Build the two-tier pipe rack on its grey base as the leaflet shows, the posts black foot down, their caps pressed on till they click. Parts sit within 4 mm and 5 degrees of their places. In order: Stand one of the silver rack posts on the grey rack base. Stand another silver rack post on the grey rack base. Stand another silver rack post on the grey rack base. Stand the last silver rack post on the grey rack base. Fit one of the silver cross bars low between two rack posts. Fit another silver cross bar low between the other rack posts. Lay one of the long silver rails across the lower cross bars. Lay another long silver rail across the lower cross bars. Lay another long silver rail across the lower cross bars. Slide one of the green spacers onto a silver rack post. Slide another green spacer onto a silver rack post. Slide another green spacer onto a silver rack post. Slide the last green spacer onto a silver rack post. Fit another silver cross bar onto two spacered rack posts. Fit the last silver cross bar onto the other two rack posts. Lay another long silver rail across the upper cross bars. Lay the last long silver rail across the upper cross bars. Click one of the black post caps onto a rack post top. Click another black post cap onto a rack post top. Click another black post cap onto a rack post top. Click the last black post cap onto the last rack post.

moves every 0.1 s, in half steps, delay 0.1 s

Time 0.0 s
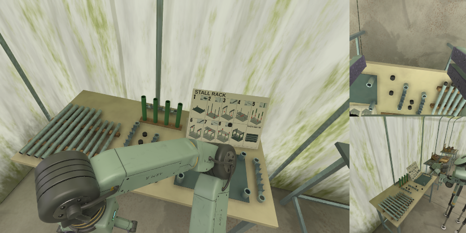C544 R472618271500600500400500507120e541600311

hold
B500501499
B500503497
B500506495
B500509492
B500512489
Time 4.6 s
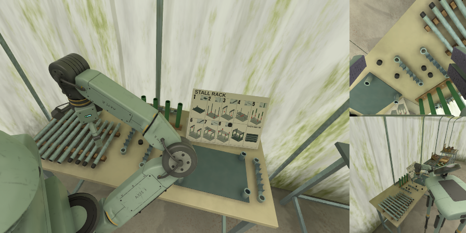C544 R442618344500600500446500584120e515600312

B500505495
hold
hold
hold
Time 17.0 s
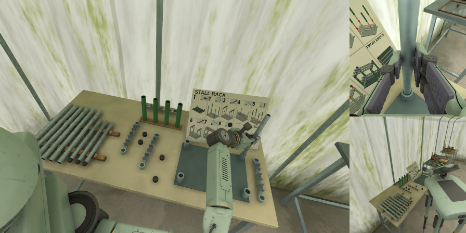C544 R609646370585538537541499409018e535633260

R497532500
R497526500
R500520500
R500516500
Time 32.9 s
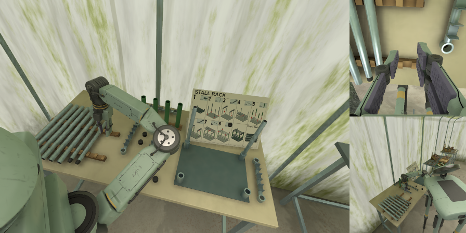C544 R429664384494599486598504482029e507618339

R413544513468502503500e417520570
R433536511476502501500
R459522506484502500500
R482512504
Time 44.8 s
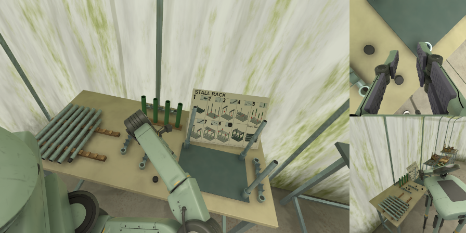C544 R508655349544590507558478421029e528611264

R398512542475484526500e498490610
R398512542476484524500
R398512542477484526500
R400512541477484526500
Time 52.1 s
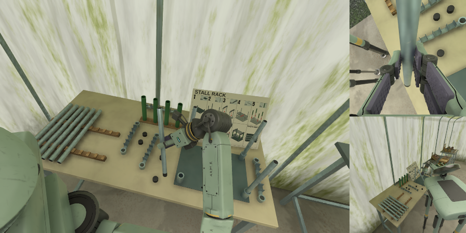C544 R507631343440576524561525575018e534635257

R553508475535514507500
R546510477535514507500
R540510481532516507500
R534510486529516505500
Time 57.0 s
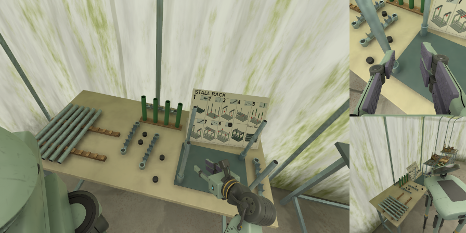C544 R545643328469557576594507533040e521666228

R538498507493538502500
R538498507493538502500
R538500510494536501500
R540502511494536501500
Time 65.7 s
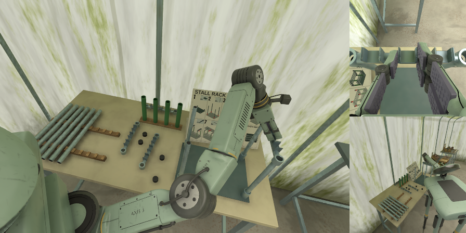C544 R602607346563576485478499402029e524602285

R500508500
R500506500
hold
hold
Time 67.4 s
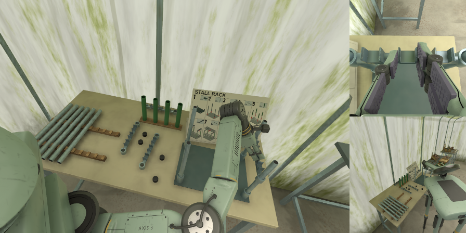C544 R602642346564576486479499402029e532618273

R500570500
R500568500
R500562500
R498552499
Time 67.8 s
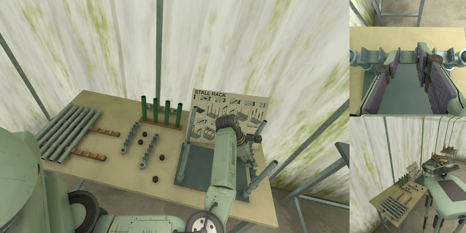C544 R603658346564576486479500402029e535626271

R497536500
R500524500
R503518500
R503514500
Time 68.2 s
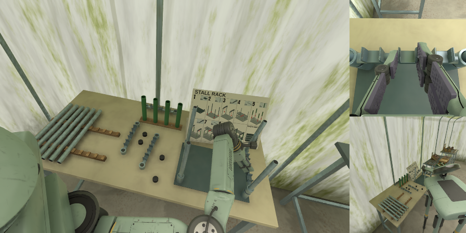C544 R602667346564576486479499402029e536630270

hold
hold
R503508500500500500511
hold
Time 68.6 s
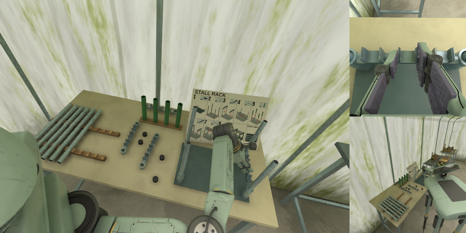C544 R603668346564576486479499402029e536630270

hold
R500504500
hold
hold
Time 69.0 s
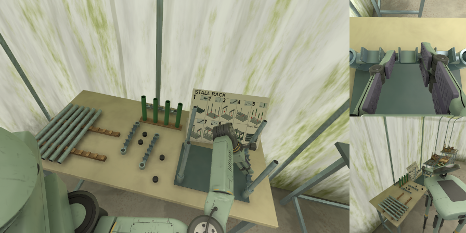C544 R603668346564575486479500402039e536631270

R496496502
R486482505
R474460507502500501500
R462440506503500502500
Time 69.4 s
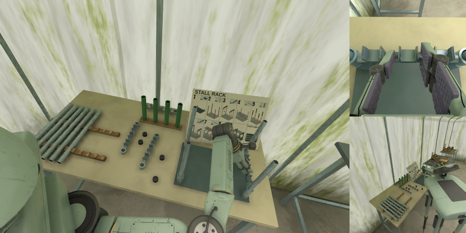C544 R602667347564576486479499402040e536630270

R457424499505502504500
R456412491509502507500
R456404478514506511500
R454406464516508512500
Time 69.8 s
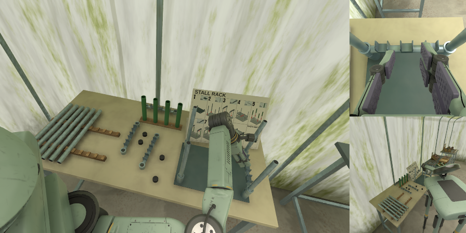C544 R593652347562578489478503402040e533623268

R455416450517512514500
R458428434517516514500
R462440419517520514500
R467450406516526512500e469480433
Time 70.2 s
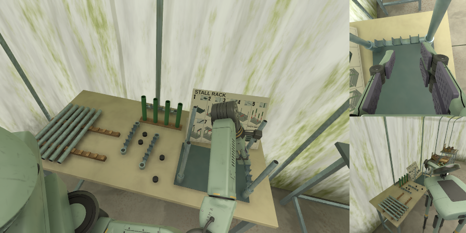C544 R583633337554584494470513406040e529616259

R481464398513532510500e462472432
R495482399508536509500e466480443
R504496414503532505500
R508506441499524504500
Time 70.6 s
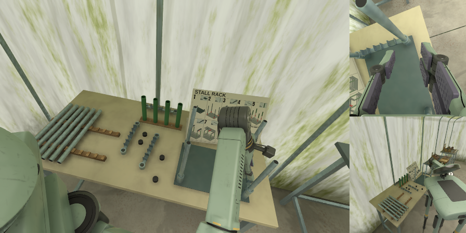C544 R579625316546588492449519416040e522612245

R506508469496514502500
R504506488
hold
hold
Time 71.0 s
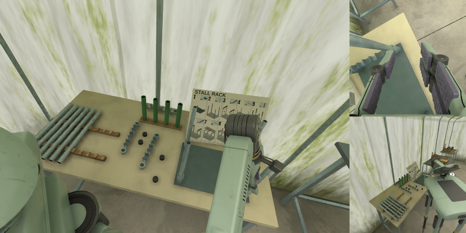C544 R580627308544589486439518422040e521612242

hold
B499501502
B496506509
B492512518
B487519528
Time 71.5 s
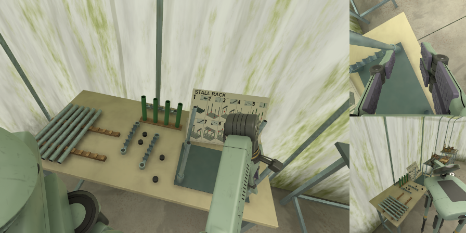C544 R579627309544589486440517422040e520612244

B483525536
B479530544
B476534550
B473537554
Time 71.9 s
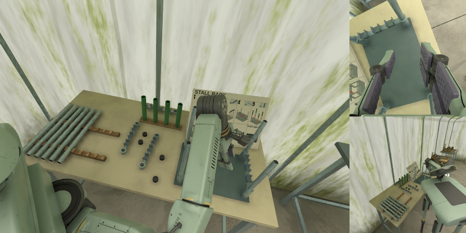C544 R560627332545589491449517416040e508612261

B471539558
B471540561
B471539560
B472539558
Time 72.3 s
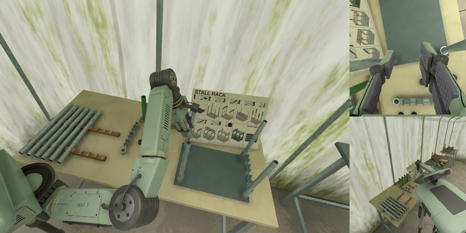C544 R525626365546589499463517409040e486612285

B473536554
B476533550
B480529543
B483524536
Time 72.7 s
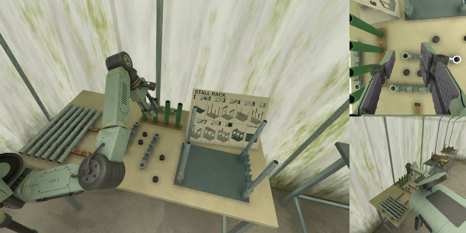C544 R486626390546589506479517404040e461612305

R500500500 B487518527
B492512519
B497506509
R503502501501500502500
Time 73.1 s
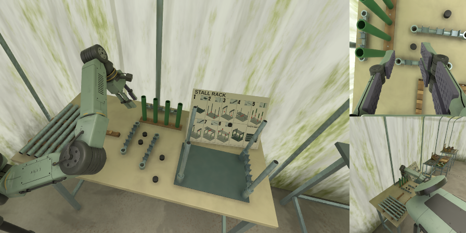C544 R464626401545589510487517402040e446611314

hold
hold
hold
R508512493497502499500
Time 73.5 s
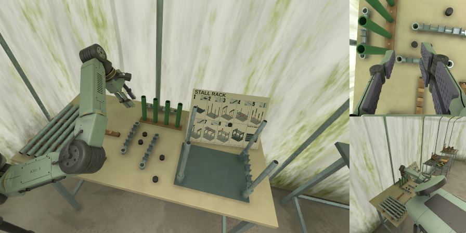C544 R463626401544589510487518402040e446612315

R517528483494504496500
R528552468491508493500
R537572458487512490500
R543580451487512488500
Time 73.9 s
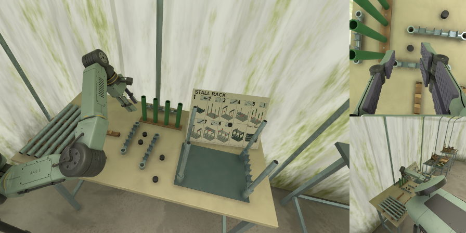C544 R467632398547588505485514402040e447614312

R545584450487512488500e500504457
R544586448487510488500e497500460
R542586449487510488500e502512467
R540586454487510490500
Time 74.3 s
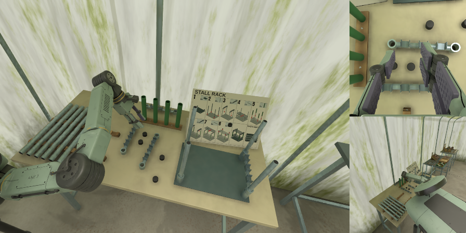C544 R476650387555583493477506403040e447616303

R538580460489508489500
R527562470493506492500
R516540481495504493500
R508518493497502497500
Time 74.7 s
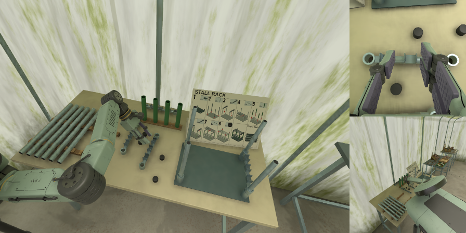C544 R484667379560578483472501404040e449621299

hold
hold
R498500501
R498502501
R500510500
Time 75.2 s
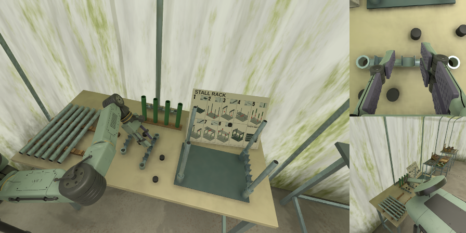C544 R485670378561577481471500404040e449622299

R500522500
R500530500
R500534500
R499534498
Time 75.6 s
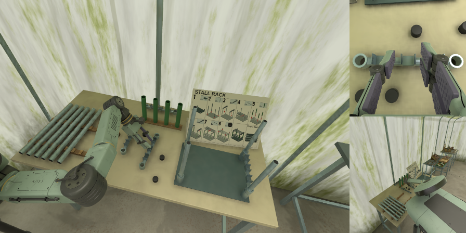C544 R485674378561577481471500404040e450624299

R498532501
R500528500
R500522500
R500512500
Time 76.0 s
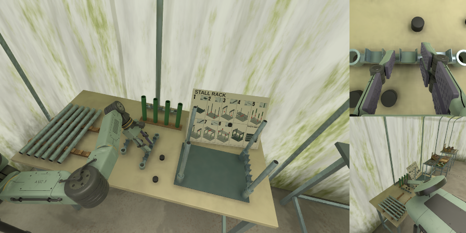C544 R485680378561577481471500404040e451627299

R500504500
hold
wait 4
R502500499
hold
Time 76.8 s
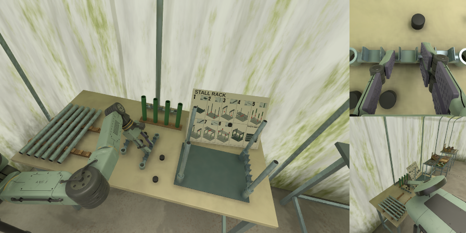C544 R485682378561577481471500404040e451628299

hold
hold
R500500500502500499460
hold
R500500500500500500500
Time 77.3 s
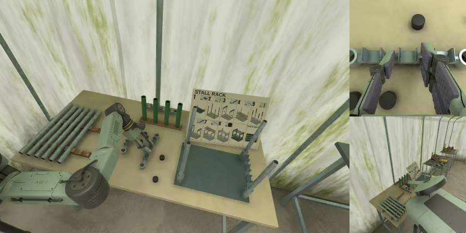C544 R485682378561577481471500404039e451628299

hold
hold
hold
hold
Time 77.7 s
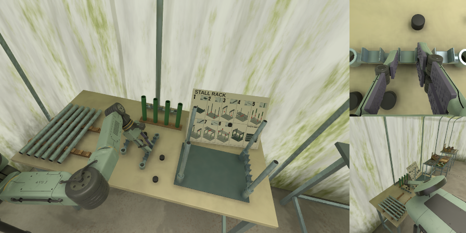C544 R485682377561577481471500404029e451628299

hold
hold
hold
R500484500
R500464500
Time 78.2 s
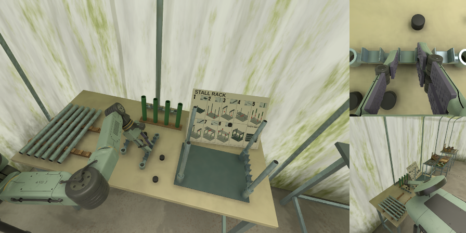C544 R485682377561577481471500404028e451628299

R502436499
R505414496
R516400492
R527394487500498500500
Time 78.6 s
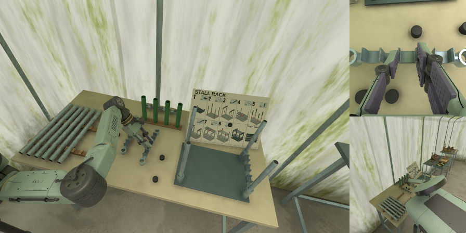C544 R485670377561577482471500404028e449622298

R535392484502496499500
R538392483
R541394484502496499500e485470495
R545396485502496499500e494486502
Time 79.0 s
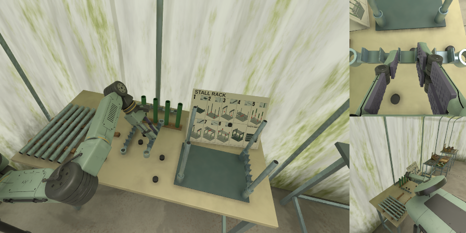C544 R492648374561577483473501404028e445613296

R548396481502496499500e497492508
R550398480502496499500e497490514
R551400478502496499500e496486519
R554406479501496497500e494482524
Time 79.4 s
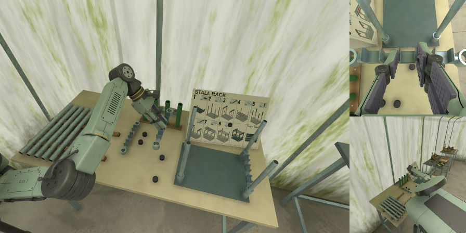C544 R502626370560578486476502403028e444610297

R561410474e489476528
R563418474499496496500e495486536
R554442479496496495500e498492533
R540470487493498494500
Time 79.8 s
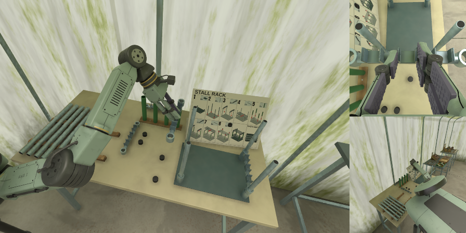C544 R515607365561579489478502402028e443606304

R521486494
hold
hold
hold
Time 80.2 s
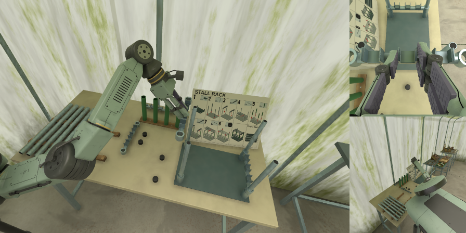C544 R520603363563577487479500402028e442605307

hold
hold
R508502499
R518504497
R526504496
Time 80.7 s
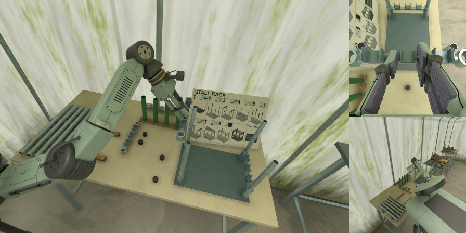C544 R522603363563577487479500402028e442606307

R530504495
R530504495
R526506494
R514508497
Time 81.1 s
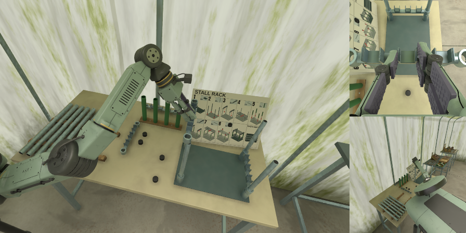C544 R528605362563577487479500402028e443606310

R504512499
R500514500
R498512501
R498510501
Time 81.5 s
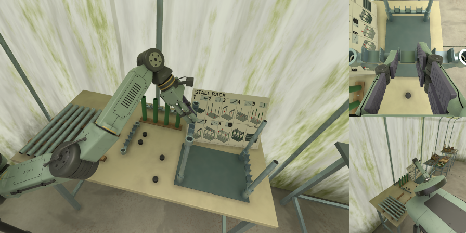C544 R529607362563577487479500402028e444608309

R500506500
R500502500
hold
hold
hold
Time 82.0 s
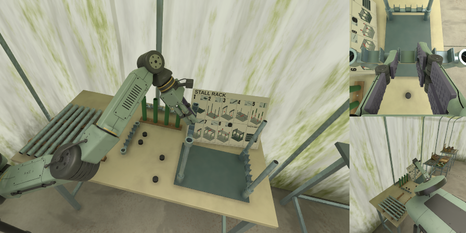C544 R529609362563577487479500402028e444609308

R500514500
R498530501
R499552498
R500564500
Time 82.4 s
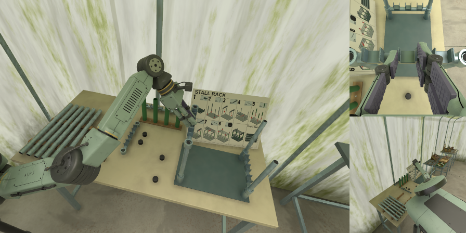C544 R529613362563576487479500402028e445610306

R500572500
R498572501
R500572500
R500572500
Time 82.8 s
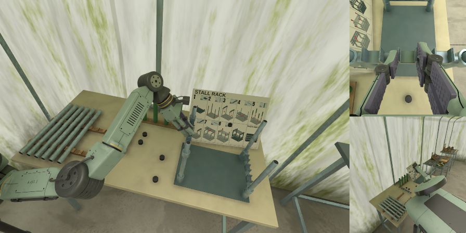C544 R529629362563576487479500402028e448618300

R500570500
R497570499e510542481
R499570498e511546485
R501570502e507540484
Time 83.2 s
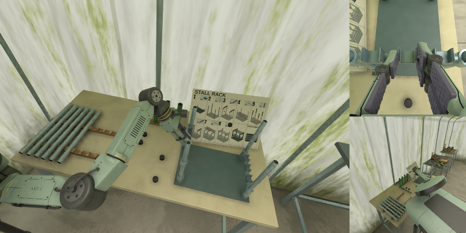C544 R529644362563576487479500402028e450627295

R500572500
R498570501
R498562501
R498550501
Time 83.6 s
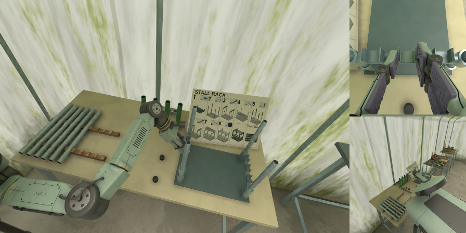C544 R529660362563576487479500402028e452635292

R498536501
R500524500
R502518499
R502514499
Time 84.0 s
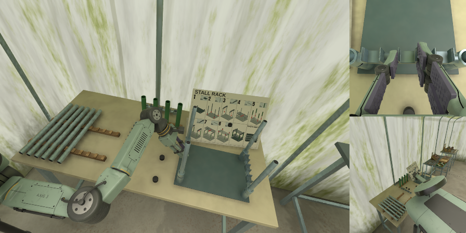C544 R529667362563577487479500402028e452639291

R500508500
hold
hold
R502508499501500502511
hold
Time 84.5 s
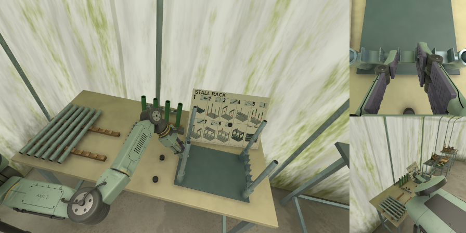C544 R529668362563576487479500402028e452640290

R502508499500500500500
hold
hold
hold
